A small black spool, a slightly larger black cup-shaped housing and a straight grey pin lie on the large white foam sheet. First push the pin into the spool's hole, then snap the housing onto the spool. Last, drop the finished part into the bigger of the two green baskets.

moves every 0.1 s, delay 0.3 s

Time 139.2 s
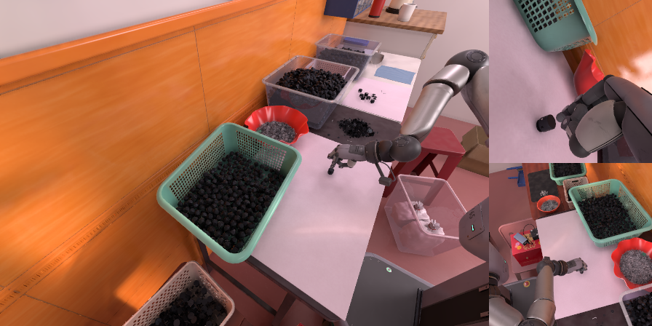C546 R574627372479594528412469536000t518537567i515538604m505537562r492534555e653558397

R502491501487514503500
R502493501486516504500i500502501
R502493501486516504500i500501500
R502494501486516504500i500501500
R502493501486515504500
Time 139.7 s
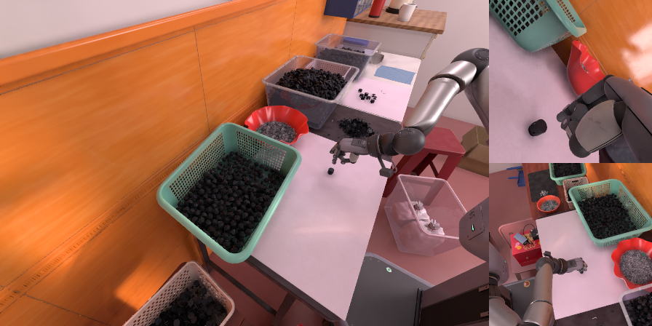C546 R574622372478596517420473553000t518537567i515539604m505537562r492534555e656557397

R503493501486515504500
R503493501485516504500
R503494501485516504500
R503494501486515504500
R503495501487515503500
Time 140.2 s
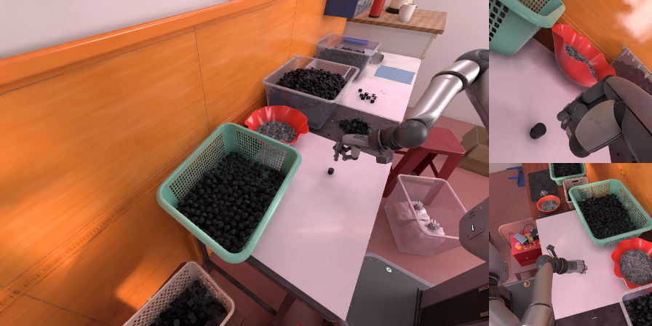C546 R575620372474597502436481574000t518537567i515540604m505537562r492534555e659558398

R502495500489513503500e505505503
R501496500491510502500
R501498500494506501500
hold
R500499499
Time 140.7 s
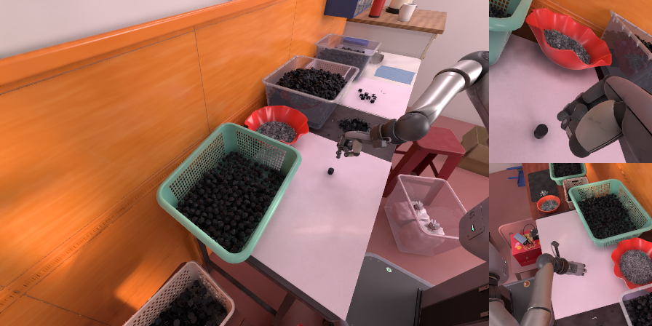C546 R577617372467593488458497591000t518537567i515540604m505537562r492534555e661559399

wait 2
Rt500501502i500502501
Rt499499514i498514503
Rt497484532i497531503
Rt495460534i498542499
Rt496457523i500536496
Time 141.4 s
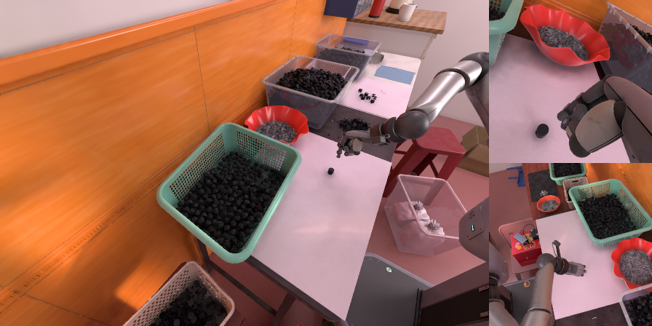C546 R577617372466593485461500592000t518537568i514542605m505537562r492534555e662560399

Rt498465507i501522496
hold
Rt500492498
Rt500497499
R500501499t500512501i500492502
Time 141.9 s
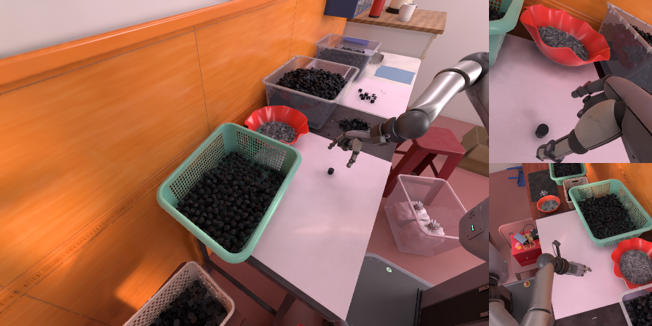C546 R577617372466593485461500592056t513494604i513588604m505537563r492534555e662560399

R499504499t500517501i500488501
R498509498i500489501
R497514498t500512500i500488500
R496519498t500507500i500488500
R496521498t500508500i500488500
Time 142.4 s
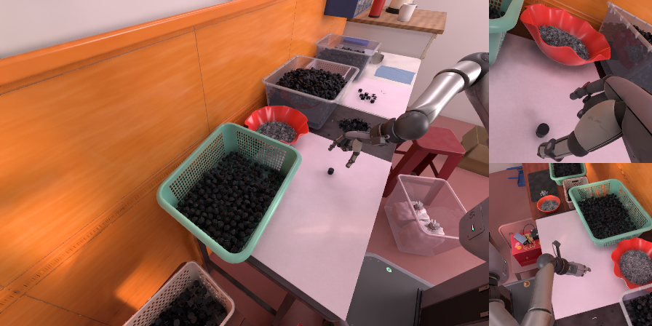C546 R577618372466593485461500592043t513502605i513580606m505537563r492534555e662560399

R496521498i500495500
R497519498t500503500i500495500
R497517498t500502500
R498514499t500501500
R498511499t500502500i500497500m500500498r500500499
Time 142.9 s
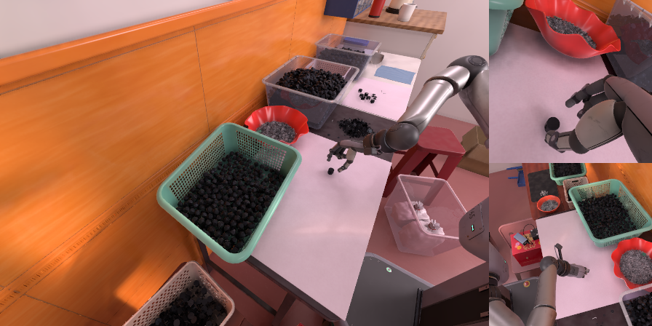C546 R575626372466593485461500592025t513514604i513566605m505537563r492534555e657562400

R499507499t500501500m501500500r500501500
R499504499t500502500i500497500m500500499r500500499
Rt500501500i500501500m500500501r500500501
hold
R500500499
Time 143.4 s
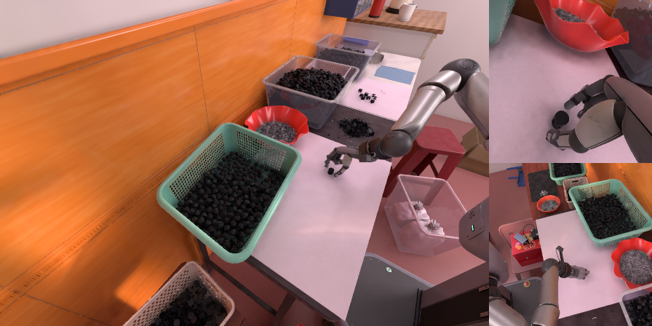C546 R574632372466593485461500592021t513515604i513562605m505537562r492534555e654565400

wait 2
Rt499508500i499491500
Rt500502500i500497500r500500499
Rt500503499i500497499m500500499r500500498
Rt500504500i500494500m500500501r500500499
Rt500504500i500495500m500500501r500500501
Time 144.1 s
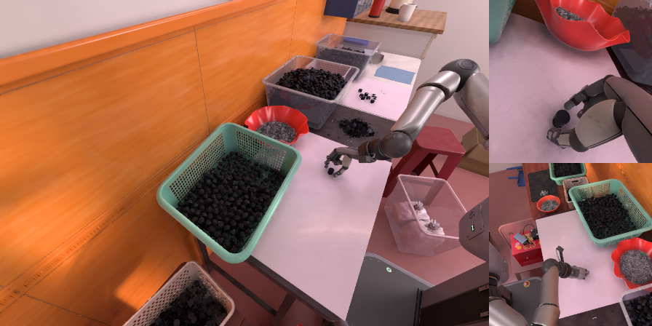C546 R574633372466593485461500592016t513519605i513559606m505537562r492534556e654565400

Rr500500501
Rt500504500i500497500
Rt500502499i500496499m500500499
Rm500500498r500500498
Rt500502500i501495499m500500497
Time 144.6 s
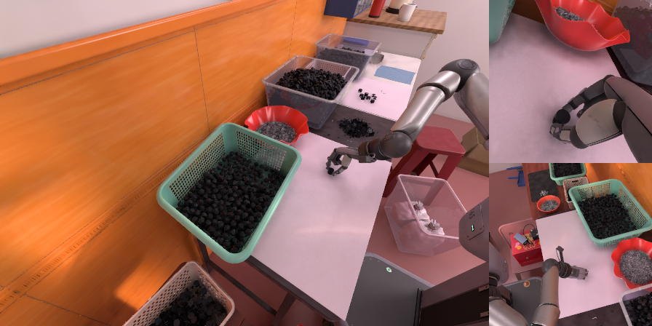C546 R574632372466593485461500592009t513523604i513554606m505537563r492534555e654565400

Rt500503500i500497500r500500498
Rm500500498
Rr500500499
hold
Rt500502499
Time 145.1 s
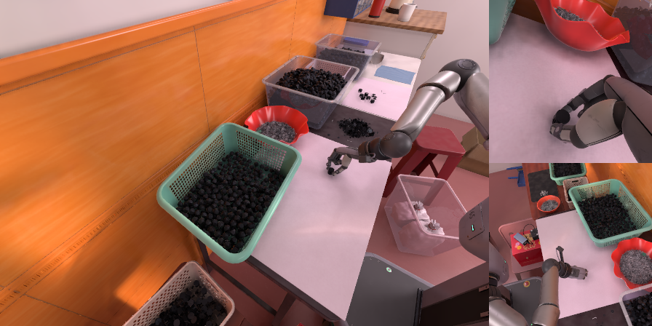C546 R574632372466593485461500592008t513524605i513552606m505537560r492534554e654565400

R500499499
R500498499t500501500i500498499
R500495499t500502500
R499492499t500503500i500497499
R499488499t500504499
R499484499t500504499
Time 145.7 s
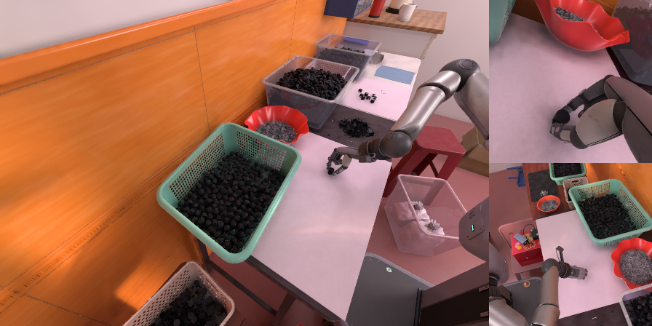C546 R574632372466593485461500592008t513524604i513552606m505537559r492534553e654565400

R500484499
R500487499
R500491499
hold
hold
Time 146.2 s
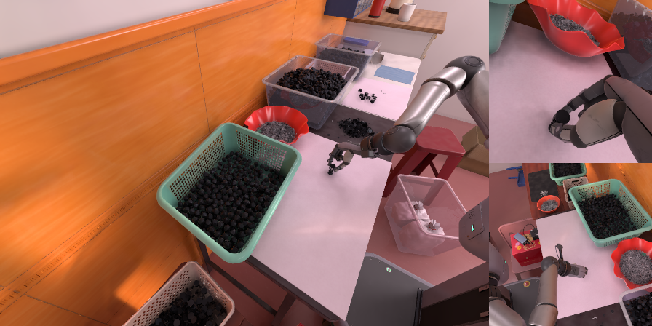C546 R574628372466593485461500592008t513524604i513552606m505537559r492534553e656562399

hold
R500502499
R500504499
R500508499
R500511499
R500511499e496508502
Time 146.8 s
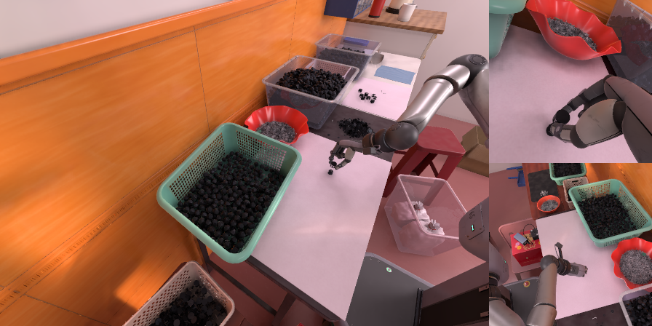C546 R574625372466593485461500592008t513524604i513552606m505537559r492534553e656562399

R500509499
R500506499
R500504499
hold
hold
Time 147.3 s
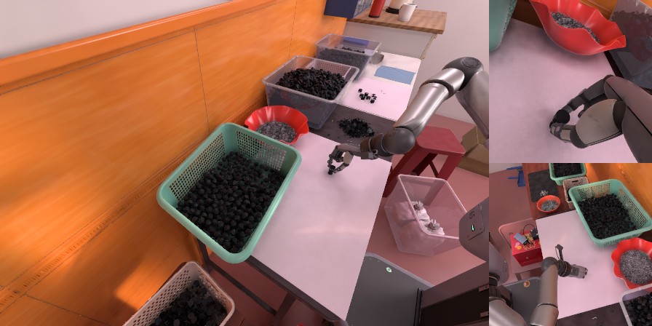C546 R574629372466593485461500592008t513524604i513552606m505537559r492534553e655564400

hold
hold
R499501499
R499502499
Re501503500
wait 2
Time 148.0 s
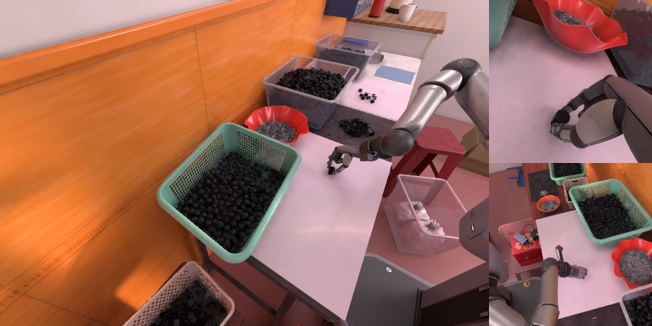C546 R574631372466593485461500592008t513524604i513552606m505537559r492534553e654565400

hold
hold
R500500500500493500500
R500500500500489500500
R500500500500495501500
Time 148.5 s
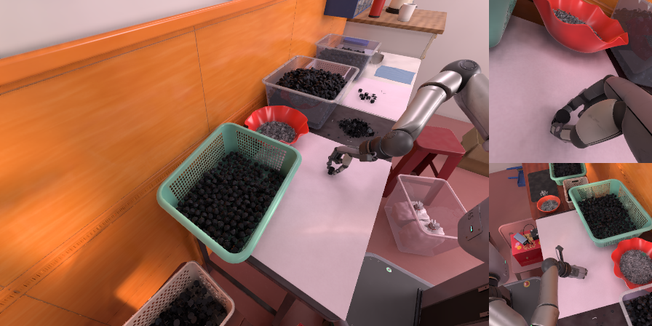C546 R574631371466593485461500592008t513524604i513552606m505537559r492534553e655565400

R500500499501507500500
R500500498500516500500
R500500498500517500500
R500500499500506500500
R500500500501494500500
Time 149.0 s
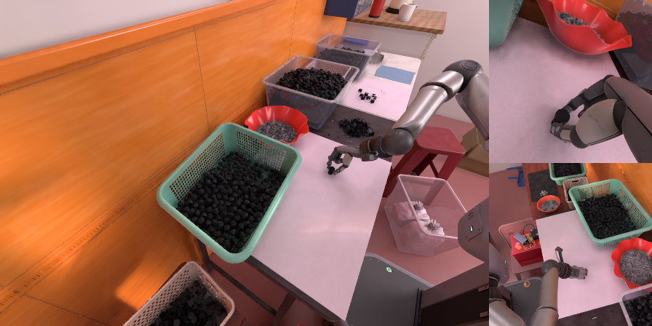C546 R574631372466593485459500591008t513524604i513552606m505537559r492534553e656566400

R500500500500491500500
R500500500500494500500
hold
hold
hold
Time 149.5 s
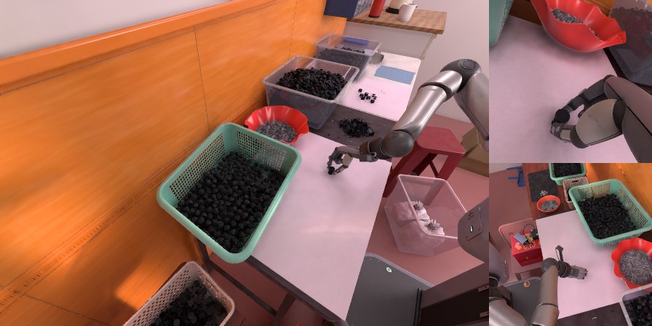C546 R574631372465593486462500592008t513524604i513552606m505537559r492534553e654565400

R501499499498500506500
R501499500496500511500
R502499500496500510500
hold
hold
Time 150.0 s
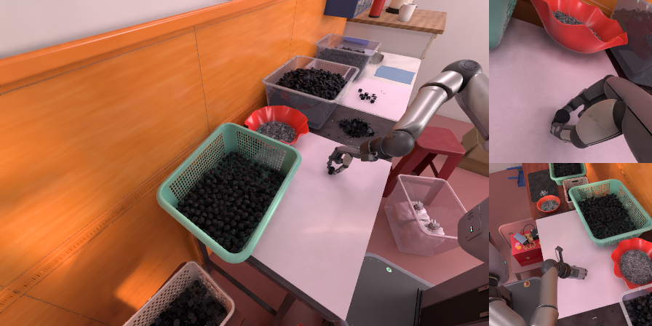C546 R574631372462591484461500592008t513524604i513552606m505537559r492534553e656565400

hold
hold
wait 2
R499500499503500497500
R499499499505500494500
R498499498504500494500
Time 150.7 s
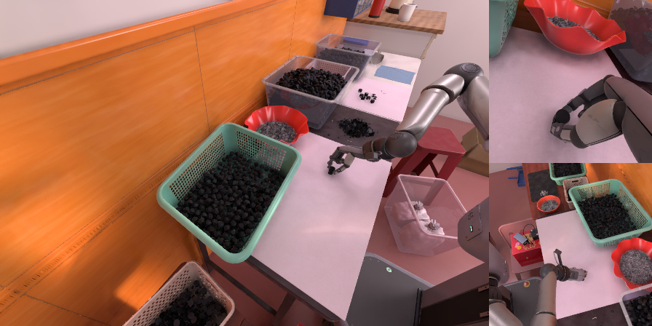C546 R575631372456588482461500592008t513524604i513552606m505537559r492534553e660568401

hold
hold
hold
hold
hold
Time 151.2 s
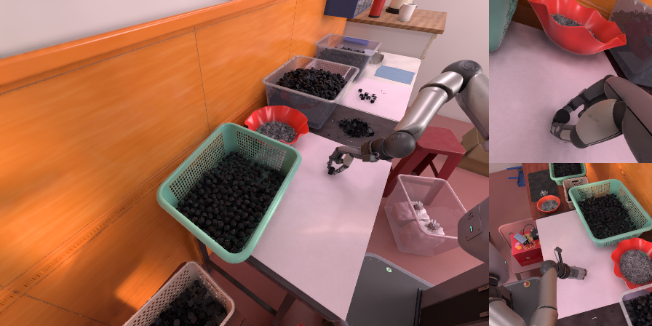C546 R574631372461591485461498592008t513524604i513552606m505537559r492534553e656566400

R500500500
R501500500
hold
hold
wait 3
R500500499t501503499
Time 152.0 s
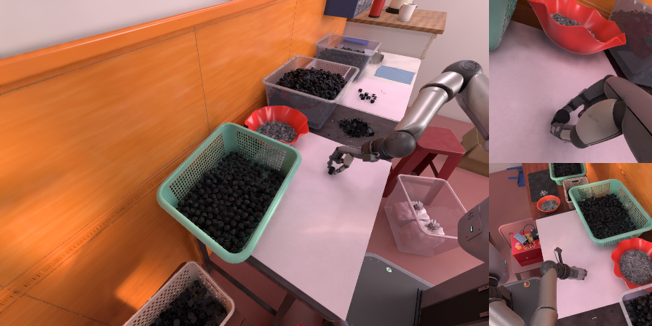C546 R575631372461591485461498592008t513524604i513552606m505537559r492534553e657566400

hold
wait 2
R499500499e500504501
R499501499
hold
hold
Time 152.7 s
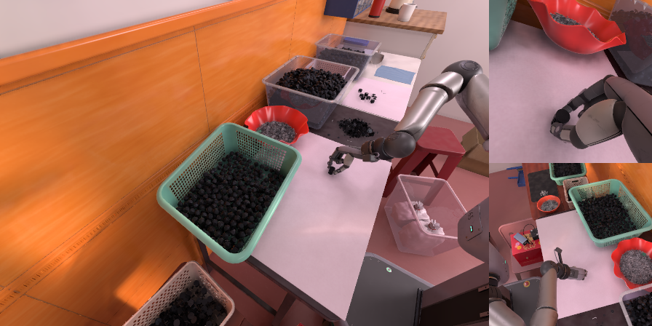C546 R575631372461591485461498592008t513524604i513552606m505537559r492534553e657566400

R500500499
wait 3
R500501499e500503500
R500503499e500504500
hold
hold
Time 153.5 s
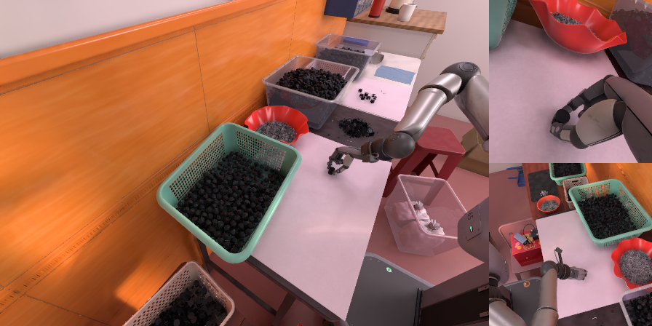C546 R575632372461591485461498592008t513524604i513552606m505537559r492534553e657567401

hold
Rt500502500
Rt500501500i500499500
Rt500499500i500501500
Rt500498500i500502500
Rt500496500i500504500
Rt500495500i500505500
Rt500494500i500509500m500500501r500500501
Rt500496500m500500502r500500502
hold
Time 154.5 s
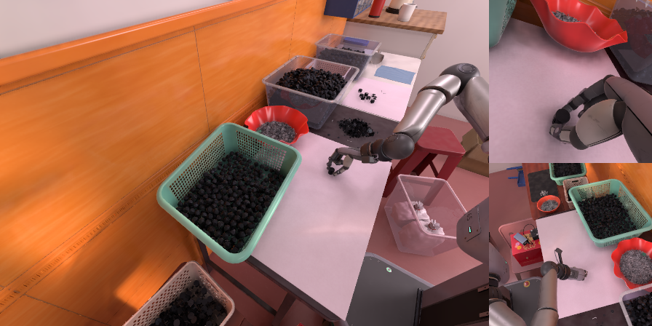C546 R575633372461591485461498592011t513522604i513554606m505537559r492534553e657568401

Rm500500502r500500502
hold
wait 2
R500496499
R500492499
R499487499501498499500
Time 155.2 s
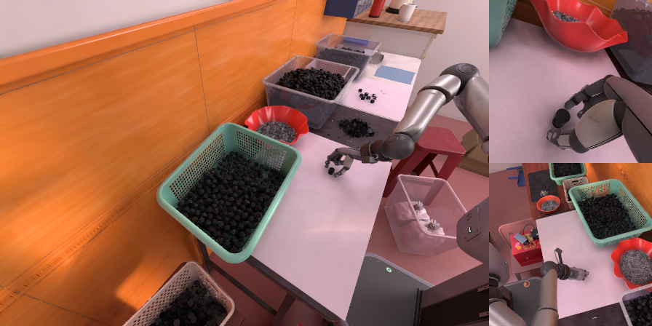C546 R575633372461591485461498592021t513516604i513563606m505537562r492534555e657568401

R499485499503496497500
R498486499504492495500
R498489499506488493500
R498492499507486491500
R498493499507485490500
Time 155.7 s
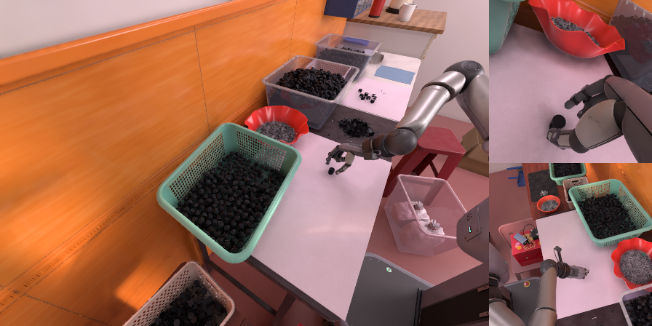C546 R575628372464592486458497591021t513516604i513563606m505537562r492534555e658566400

R498494498507485490500
R498494499507484490500
R498494498508484490500
R497494499508484490500
R497494498507485491500e496495497
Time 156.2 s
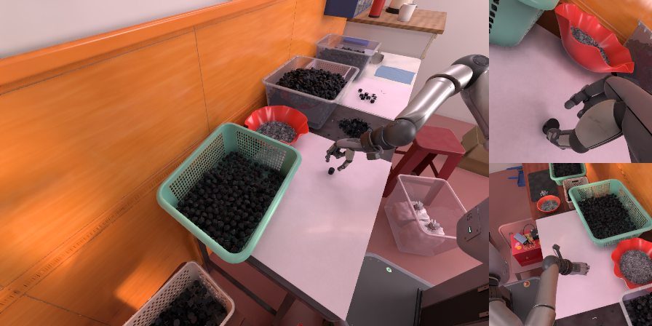C546 R574625372478597489440496580021t513516604i513563606m505537562r492534555e658562399

R498495498507486491500
R499496498505489493500
R499497499504492495500
R499498499
hold
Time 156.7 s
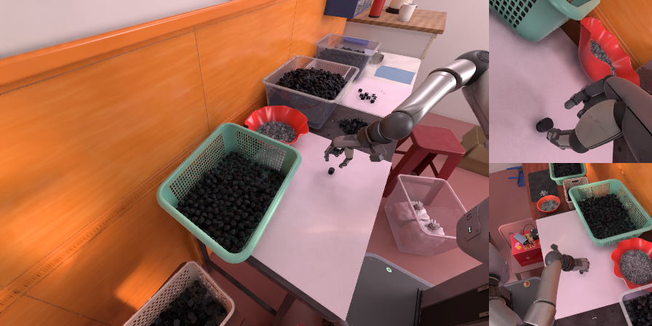C546 R574623372497600498421499562021t513516604i513563606m505537562r492534555e657558397

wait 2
Rt500497501i500504501
Rt499489502i499512501
Rt500480500i500521499
Rt500477498i500522497
hold
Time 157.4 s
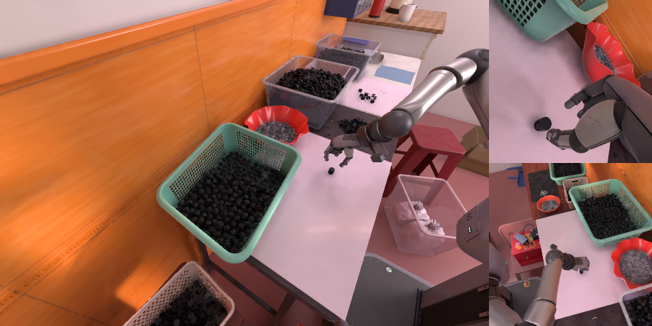C546 R574622372500600500418500557023t513515605i513565606m505537562r492534555e656557396

Rt500490498
hold
hold
hold
Rt500504501i500494501
Ri500490498
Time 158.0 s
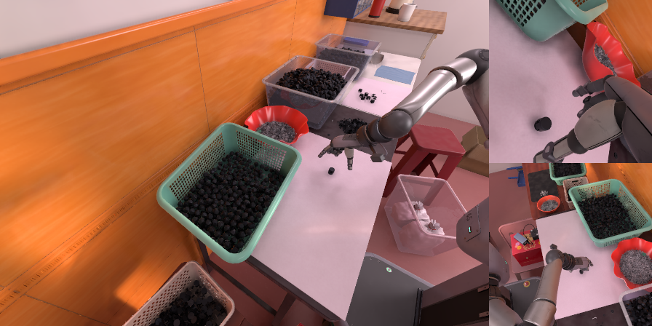C546 R574622372500600500418500557061t512490603i513589604m505537562r492534555e656557396

Rt500506501i500490497
Rt500507498i500493494
Ri500495494
Rt500506495i500496494
Rt500504494i500496494
Rt500505493i500496494
Rt500505493i500495496
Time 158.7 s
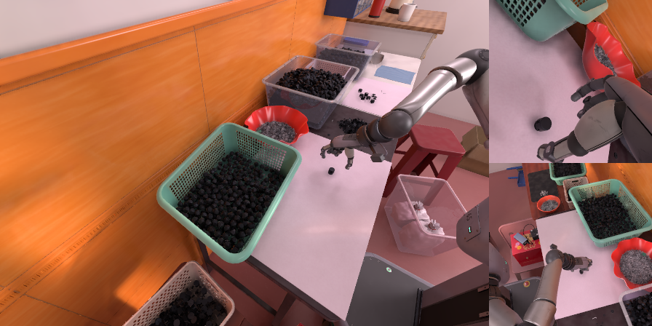C546 R574622372500600500418500557045t513499603i513575599m505537562r492534555e656557396

Rt500505494i500495498
Rt500504495i500495500
Rt500504497i501495500
Rt500505498i500495500
Rt501505499i501495500
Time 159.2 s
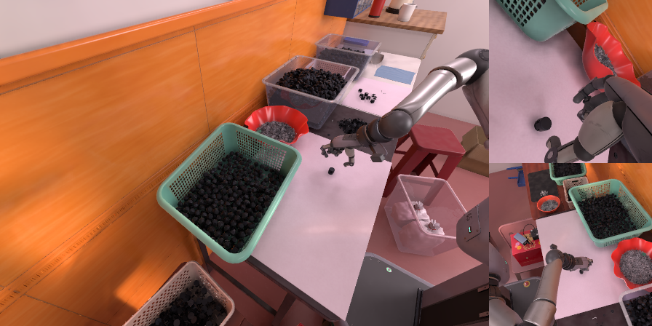C546 R574622372500600500418500557033t513506594i513568591m505537562r492534555e656557396

Ri501495500
Rt501505500i501495500
Ri500495500
Ri500495500
Rt500503500i500495500
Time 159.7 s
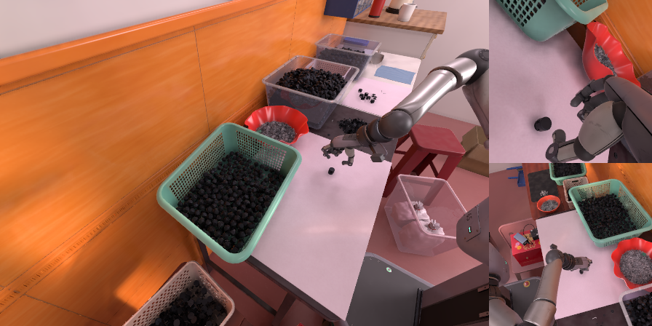C546 R574622372500600500418500557023t513513591i514561592m505537562r492534555e656557396

Rt500504500i500495500
Rt500505500i500495500
Rt501505500i501495500
Rt501504500i501495500
Rt501504500i501495500
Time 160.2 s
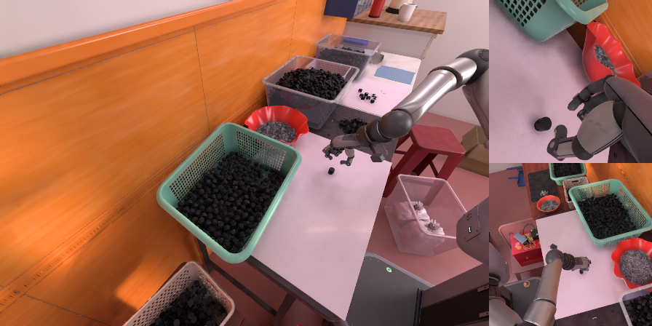C546 R574622372500600500418500557014t514518591i515554592m505537562r492534555e656557396

Rt500504500i500495500
Rt500504500i500495500
Rt500504499i501496499
Rt500504499
Rt500504500
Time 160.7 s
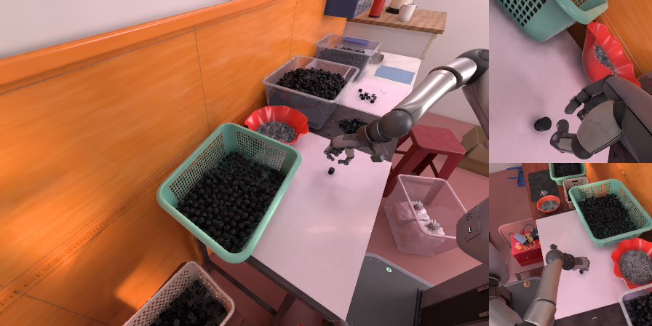C546 R574622372500600500418500557004t515525591i516547592m505537562r492534555e656557396

Rt500504500i500499500
Rt500504500
R500500499t500505500
R500501499t500505500
R500502500t500505500
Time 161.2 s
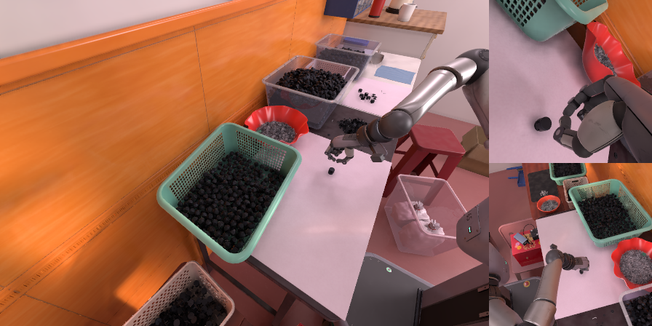C546 R574622372500600500418500557000t515530591i517543591m505537562r492534555e656557396

R500502500t500502498i500497498m500500499r500500499
R501502500m500500498r500500498
Rm500500497r500500497
R500502499t501502499m500500497
R500502499r500500498
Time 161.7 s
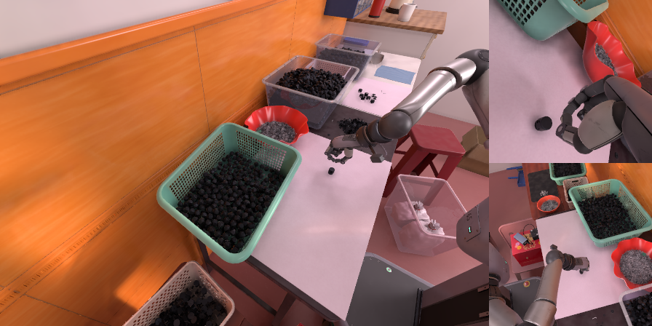C546 R574623372500600500418500557000t514534591i516543592m505537562r492534555e656557396

R500503499m500500498r500501498
R500503499
R500504499
R500504499
R500505499
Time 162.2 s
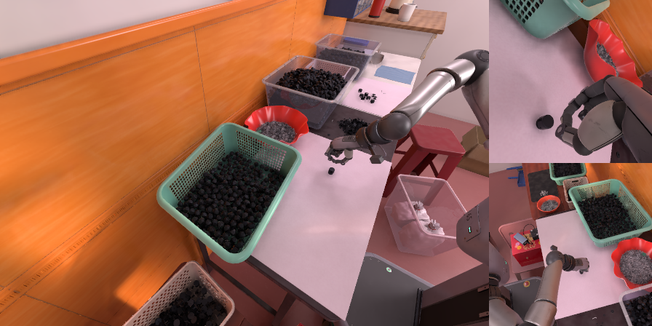C546 R574624372500600500418500557000t515533590i516542591m505537559r492534552e656558397

R500505499
R499505499t500502499
R499505499
R500504499
R500504499i500498499
